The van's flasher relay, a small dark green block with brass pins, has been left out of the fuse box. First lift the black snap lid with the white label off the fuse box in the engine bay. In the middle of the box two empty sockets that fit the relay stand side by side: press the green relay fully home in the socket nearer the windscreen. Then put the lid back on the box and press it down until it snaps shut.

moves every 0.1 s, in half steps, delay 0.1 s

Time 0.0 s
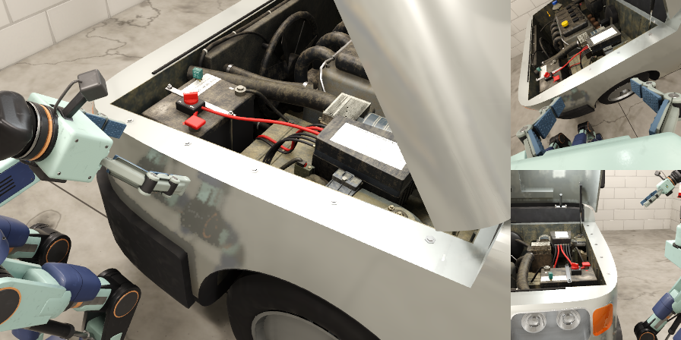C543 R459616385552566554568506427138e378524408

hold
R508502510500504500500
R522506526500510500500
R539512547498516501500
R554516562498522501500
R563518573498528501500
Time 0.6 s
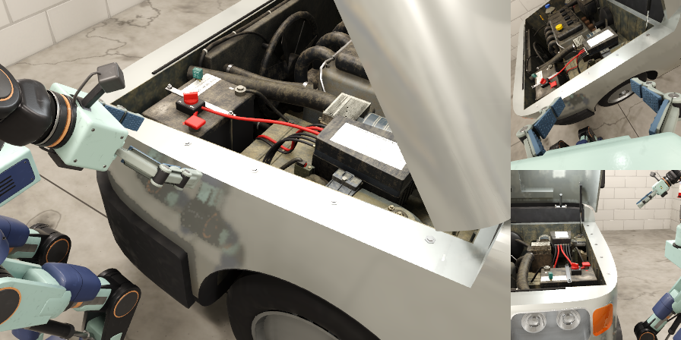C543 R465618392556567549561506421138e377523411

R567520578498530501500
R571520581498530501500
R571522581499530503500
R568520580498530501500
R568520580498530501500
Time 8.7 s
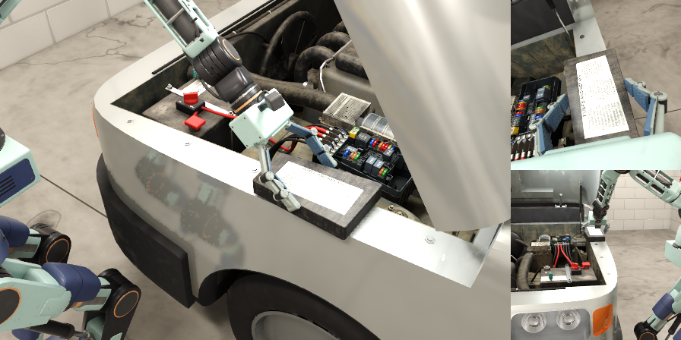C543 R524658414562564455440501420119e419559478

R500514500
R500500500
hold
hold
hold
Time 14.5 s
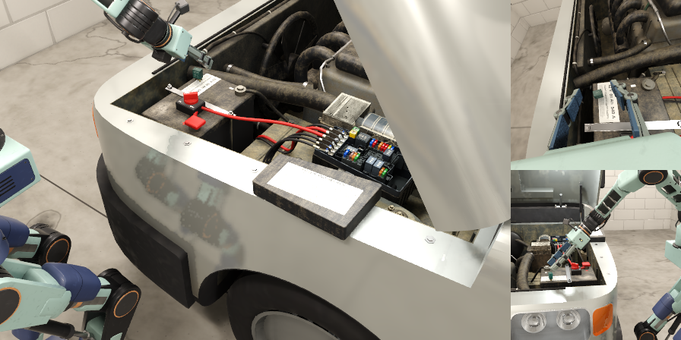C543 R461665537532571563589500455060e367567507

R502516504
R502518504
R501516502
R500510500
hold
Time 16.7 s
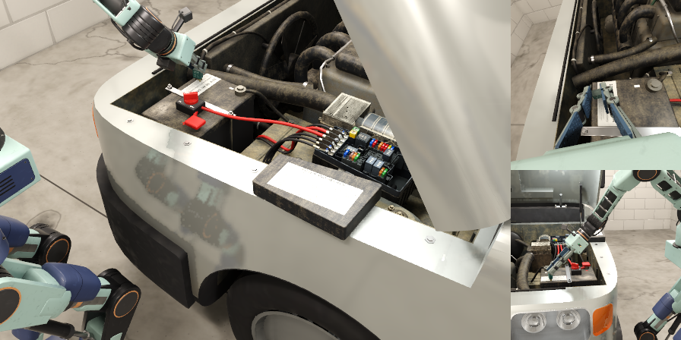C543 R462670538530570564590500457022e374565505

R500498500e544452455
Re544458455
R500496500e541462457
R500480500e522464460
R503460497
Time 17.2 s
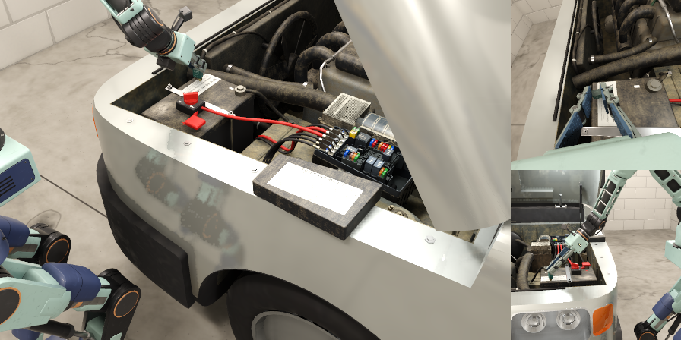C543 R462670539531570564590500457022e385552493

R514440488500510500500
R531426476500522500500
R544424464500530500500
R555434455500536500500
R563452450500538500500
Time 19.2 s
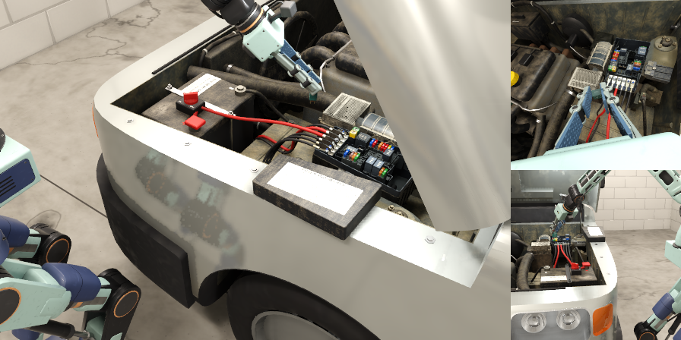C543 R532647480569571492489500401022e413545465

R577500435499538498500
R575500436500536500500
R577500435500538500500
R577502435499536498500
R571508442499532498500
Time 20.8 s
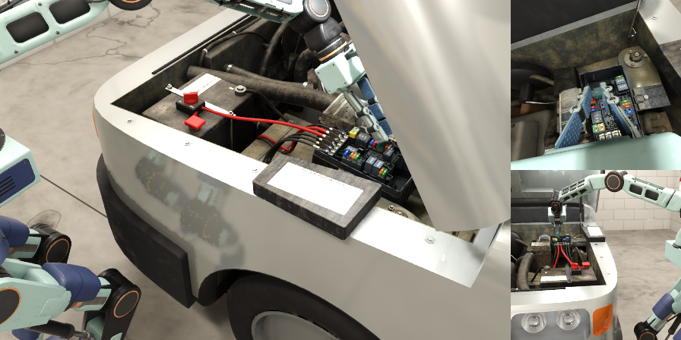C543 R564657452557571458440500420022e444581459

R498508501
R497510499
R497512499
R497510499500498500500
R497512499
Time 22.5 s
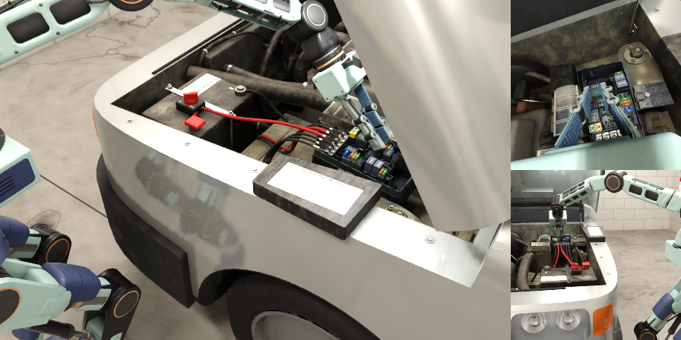C543 R564661452557571458441500419022e444582459

R500508500
R499508503
R498508501
hold
R499508498
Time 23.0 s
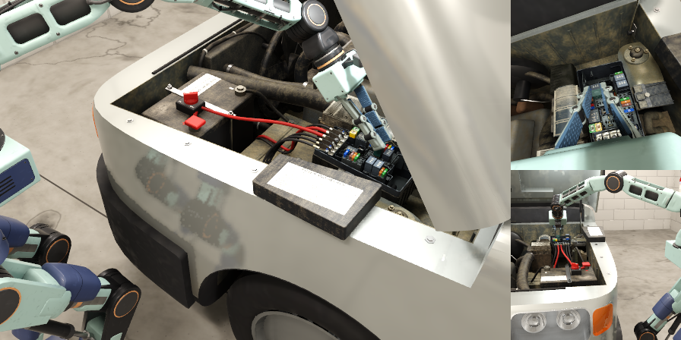C543 R564661452557571458441500419022e444582459

R498508496
R500508496
R503508497
R504508498
R504508500
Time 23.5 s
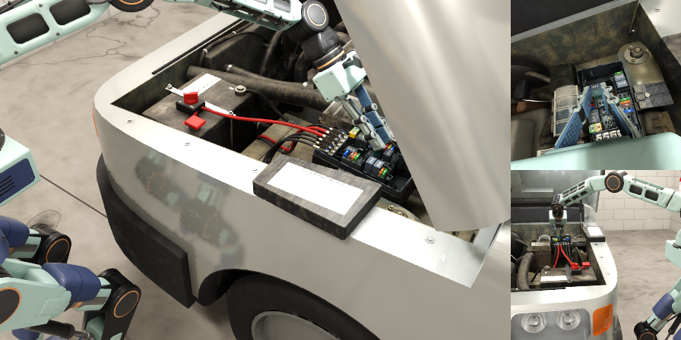C543 R564661452557571459441500419022e444582459

R503508503
R500506504
R497504503
R495504504
R494502502
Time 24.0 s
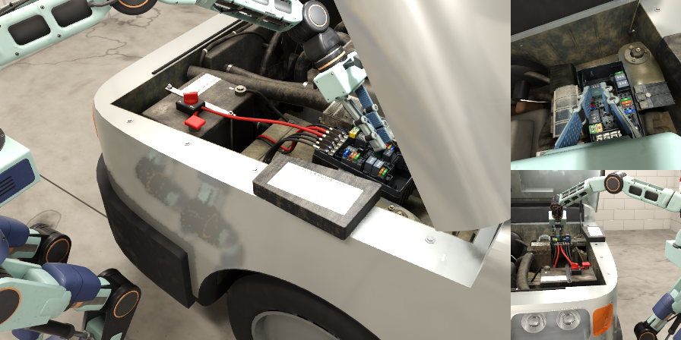C543 R564662452557571458441500419022e444583459

R494502500
R495502498
R496502495
R498502494
R500502496
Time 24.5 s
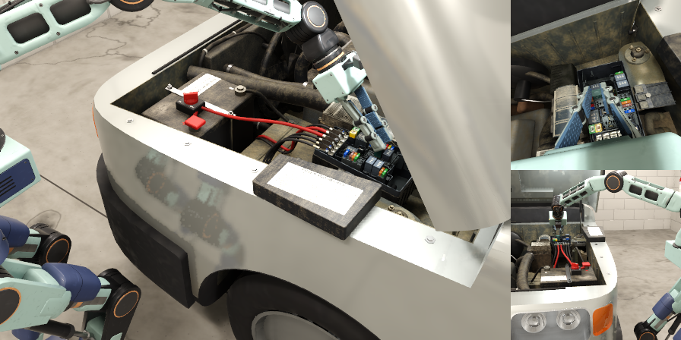C543 R564662452558571459441501419022e444582459

R503504497
R504504500
R503504503
R502502504
R499504503
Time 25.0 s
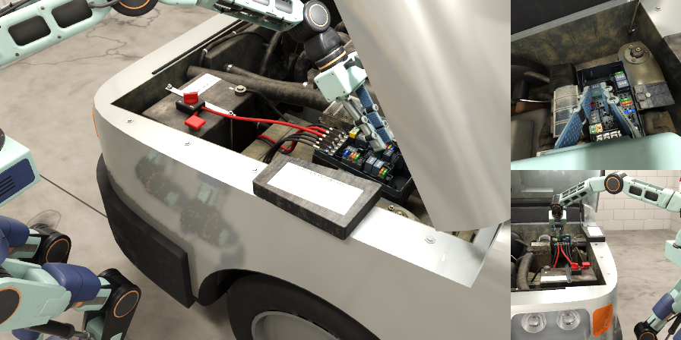C543 R564662452556571458441500419022e445584459

R498504501
R497508499
R497512499
R497514499502500504500
hold
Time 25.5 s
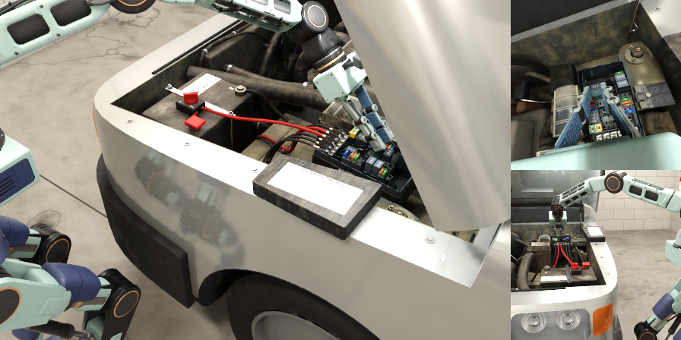C543 R564662452558571459441501419022e444583459

hold
hold
R497520499
R497526499502500504500
R496532500502500506500
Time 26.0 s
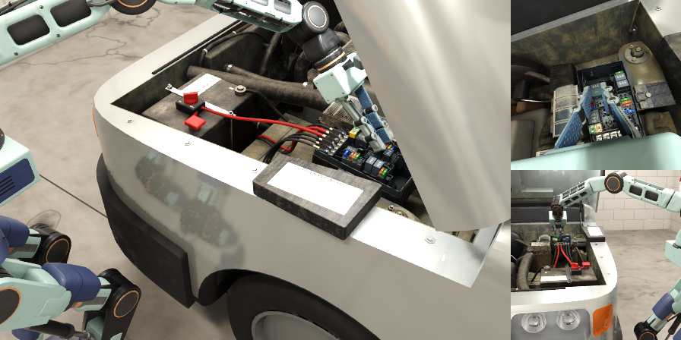C543 R564662452557571459441500419022e445583459

R495538498
R495544498503500507500
R495550498
R495556498504502509500
R495562498
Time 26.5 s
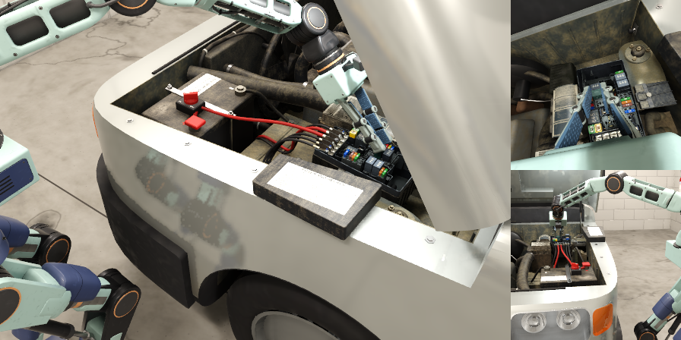C543 R564663452558571459441501419022e445584459

R494566496505500511500
R494566496505500511500
R494568496
R494566496
R495550498501500508500
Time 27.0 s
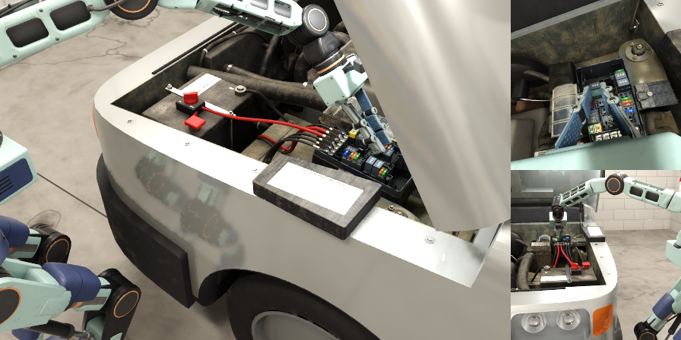C543 R564664452557572460441501419022e446585458

R496534500500500504500
R497520499499502503500
R498508501499502503500
R498502501
R498496501498500501500
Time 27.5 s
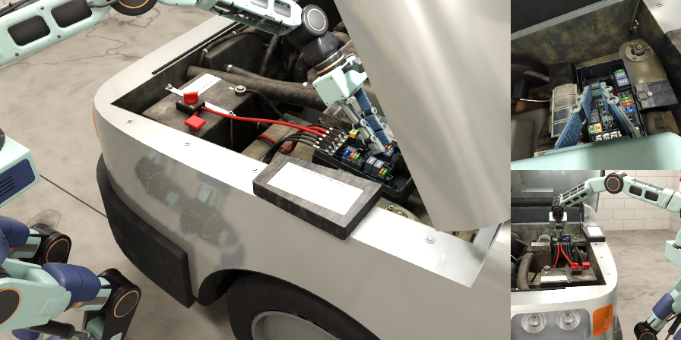C543 R564664452557571459441501419022e445583459

hold
hold
R500498500498500501512
R500500500
hold
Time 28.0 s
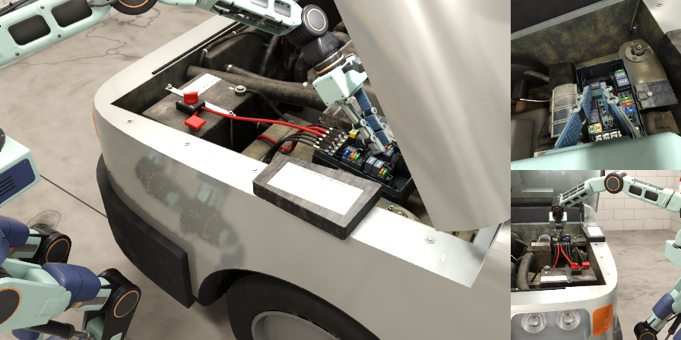C543 R564664452558571459441501419024e444583459

R498498501
R496482502
R496466502
R495456504
R495462504
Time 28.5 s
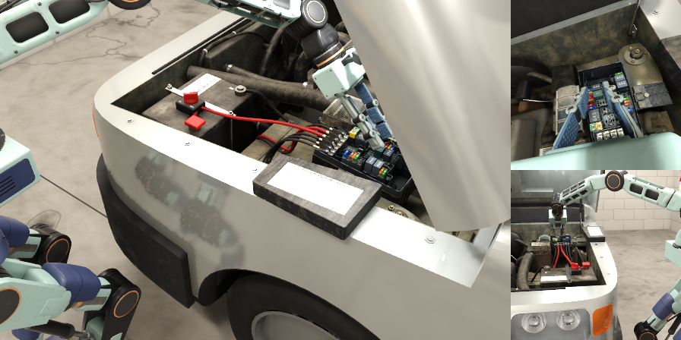C543 R563658453557571459441500419034e444581459

R496476502
hold
hold
hold
R487494490498500501540
R472488479497500499540e477456507
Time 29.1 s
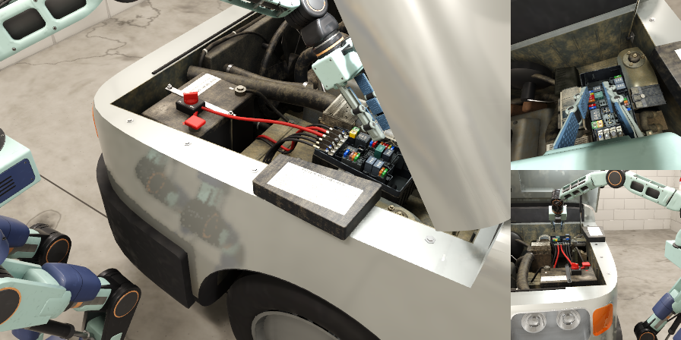C543 R563654453557571459441500419034e442577458

R455478465498500496540e462432507
R442476455498502496540
R433476444497502497540
R428480441497502497540
R424488438497502497540
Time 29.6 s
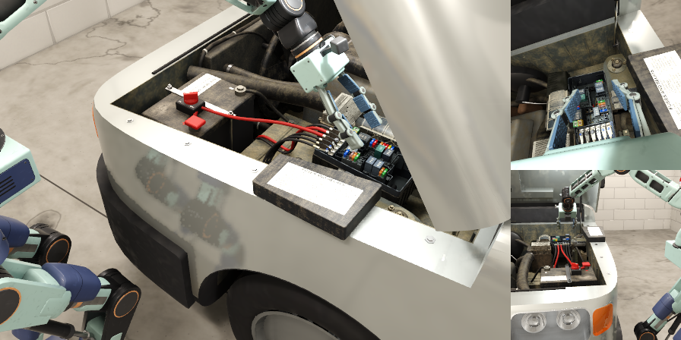C543 R550649443559568457441500419080e432560459

R424494438495502498540
R424500438495502498530
R424506438495502498500
R431510444497502497500e460488539
R443512452497502497500e467502546
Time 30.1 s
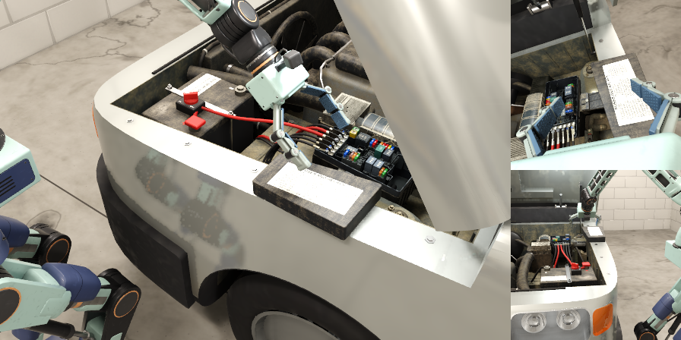C543 R529648426561565455441500420138e418547463

R460510467
R473508477497502499500
R486504488497502499500
hold
R499502498
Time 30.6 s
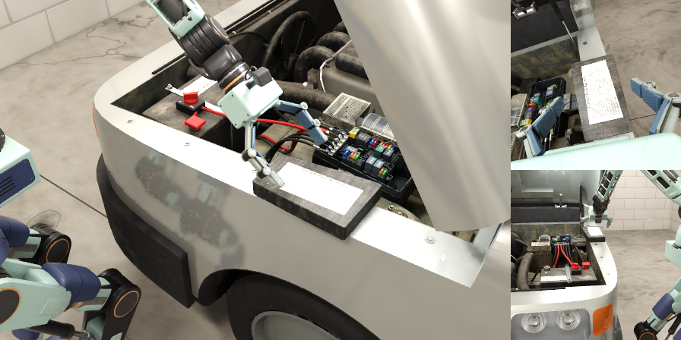C543 R519649418562563453440500420138e412549473

hold
hold
hold
R508514494
R515528489
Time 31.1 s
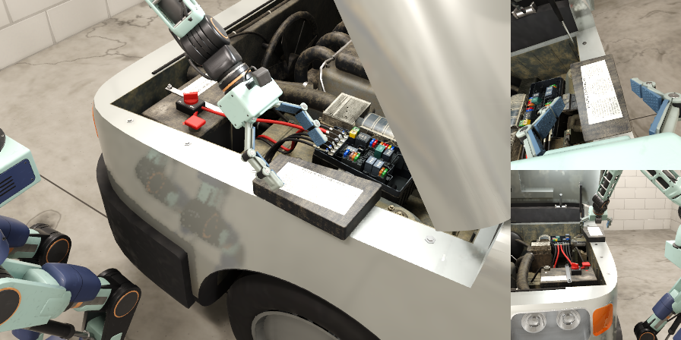C543 R519650418562563453440500420138e412549472

R518534486
R514530488
R511528491
R511522495
R506512498
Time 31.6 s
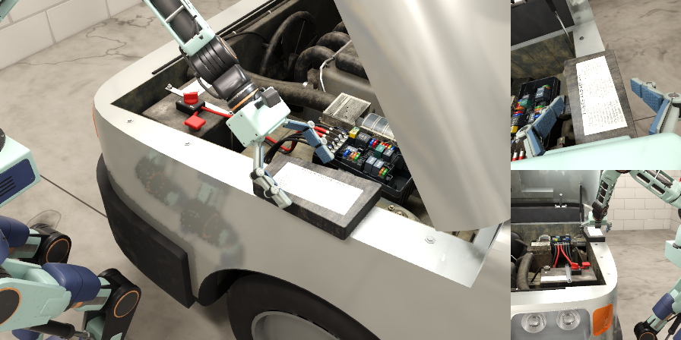C543 R523658414562563453440500420138e418559478

hold
hold
hold
R500500500500500500467
hold
hold
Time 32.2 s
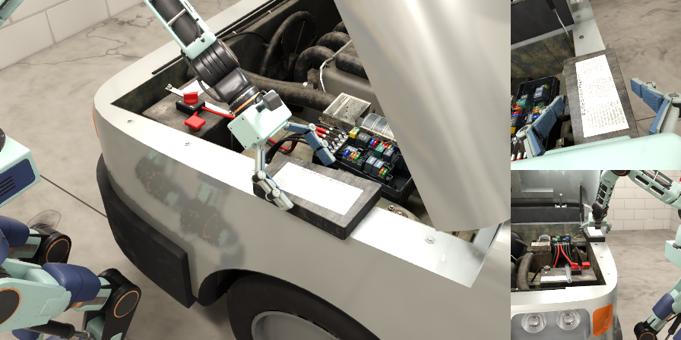C543 R523659414562563453440500420137e419561480

hold
hold
hold
hold
hold
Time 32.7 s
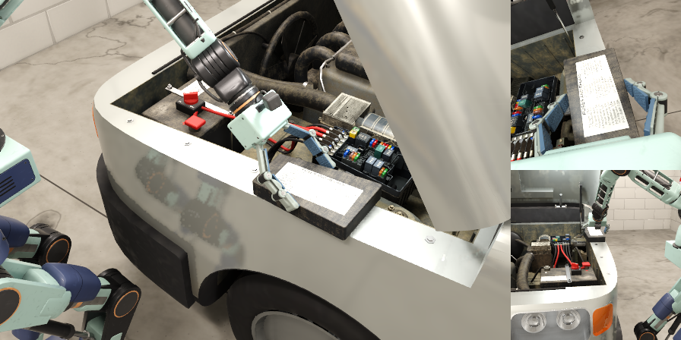C543 R523659414562563453440500420119e418561480

hold
hold
R501482502
R507462506
R526452526501500502500
R546460548503500503500
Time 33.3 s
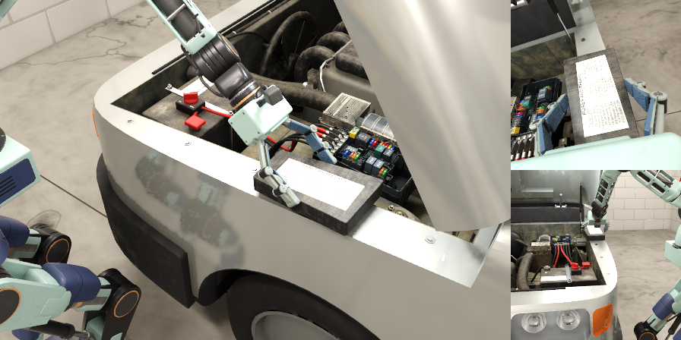C543 R524655415562562452440499420119e418555474

R561476568504500505500
R568492575504498505500
R573500580504498505500
R573500582504498505500
R573500580503498503500
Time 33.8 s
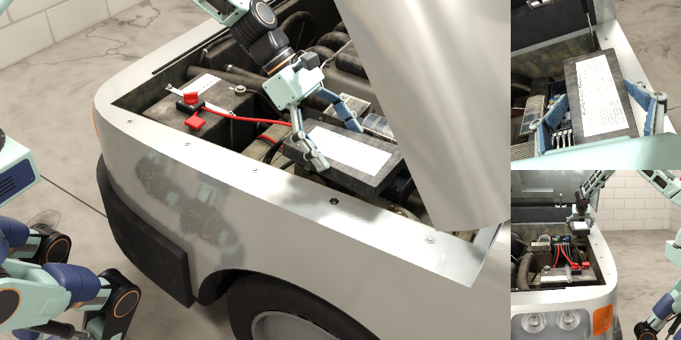C543 R540650432559567454439499421119e427554459

R570504575503498503500
R559524562
R542542543503498501500
R523546523
R509536507
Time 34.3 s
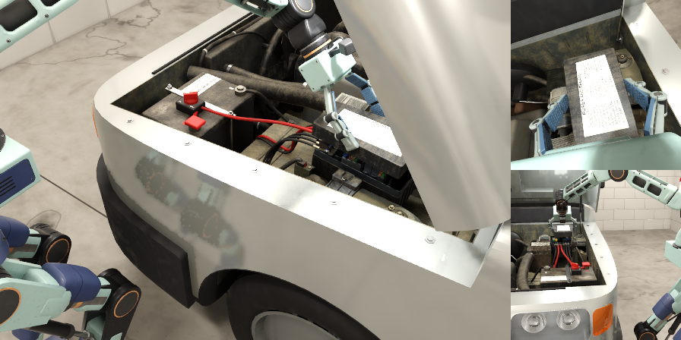C543 R556655450556570455439498421119e439572459

R501516502501498497500
hold
R500498500
hold
hold
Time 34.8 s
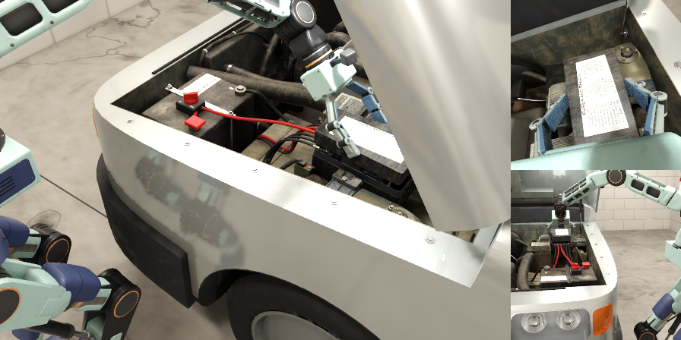C543 R557660451557570456440499420119e441575460

hold
R499504498
R499510498
R499512498499500498500
R500512500
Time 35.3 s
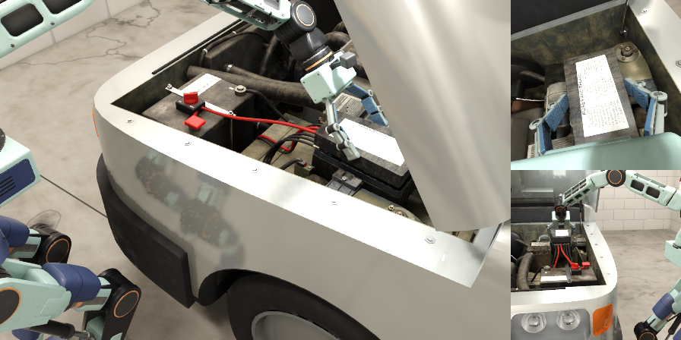C543 R557662450557570456440499420119e441575460

R502510499
R504508500
R503506501
R499506498
hold
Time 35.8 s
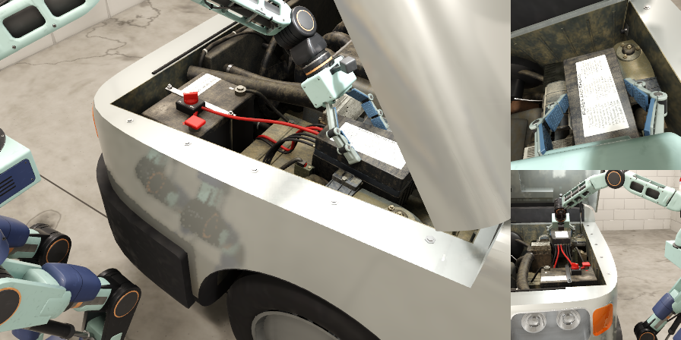C543 R558664451557569456440499420119e441577461

hold
R497508499
R497514499
R497522499
R496530500
R493536499
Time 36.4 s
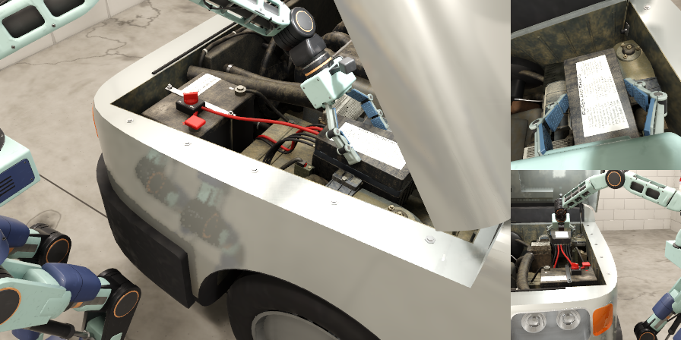C543 R558664450558569456440499420119e441578461

R493544499
R491552499
R490558498
R490560498
R490556498
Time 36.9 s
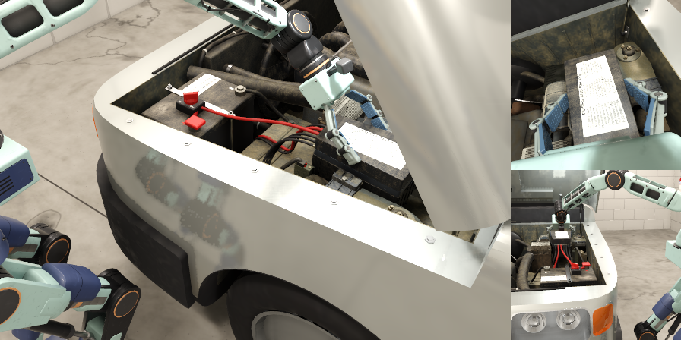C543 R558664450560566455440500420119e441579463

R493544499
R495528498
R496518500
R497508499
hold
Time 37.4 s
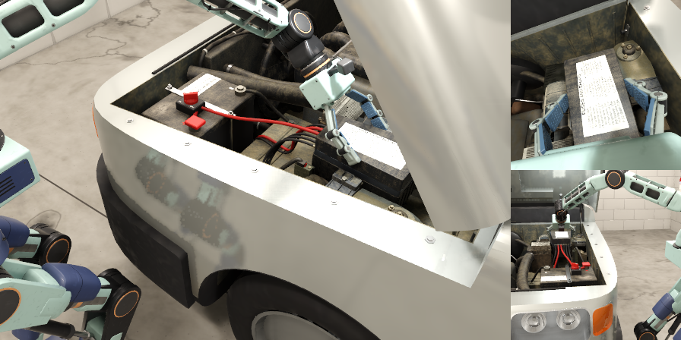C543 R558664451559568456440500420119e441578462

hold
R497506499500500504519
hold
R502500499
hold
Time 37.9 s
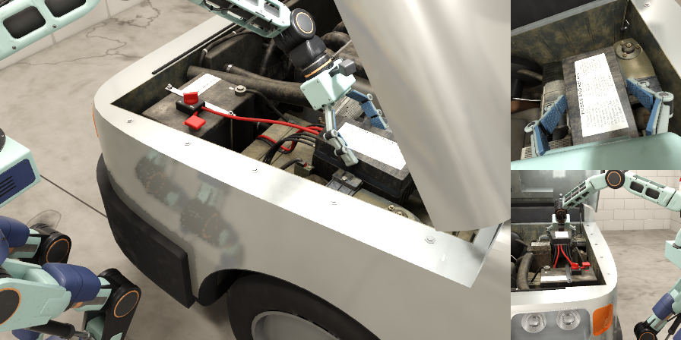C543 R558665450557569456440499420132e442578460

R500496500
R500492500
R497476503e492486506
R493460505
R478440514
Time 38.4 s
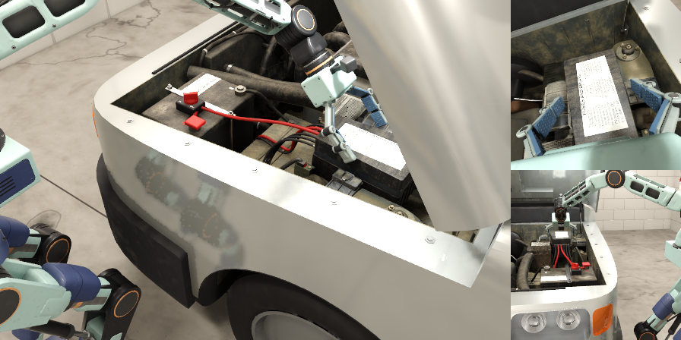C543 R558662451557570456440499420138e441576461

R461430521
R453428526
R452438525
R462456518
R473470513
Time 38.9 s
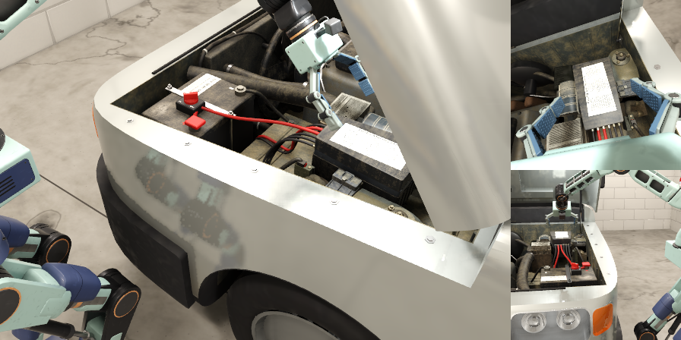C543 R548645456557570457440499420138e431561462

R487486505
hold
hold
hold
hold
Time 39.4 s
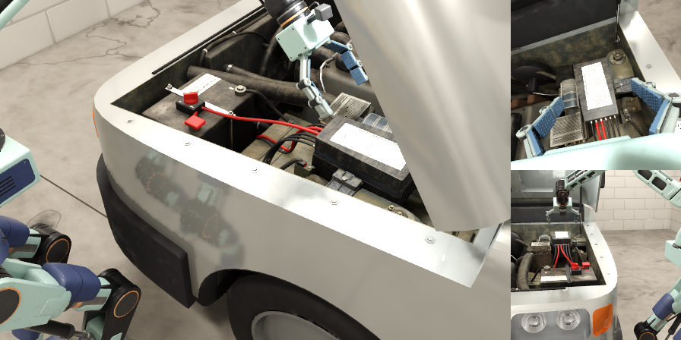C543 R545641457557570456440499420138e428557462

hold
hold
hold
hold
hold
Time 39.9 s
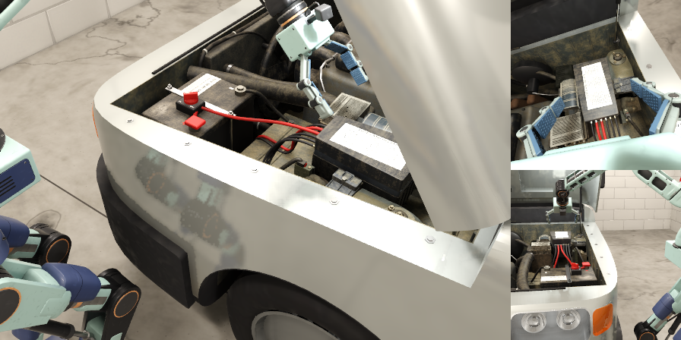C543 R545641457557570456440499420138e428557462

done
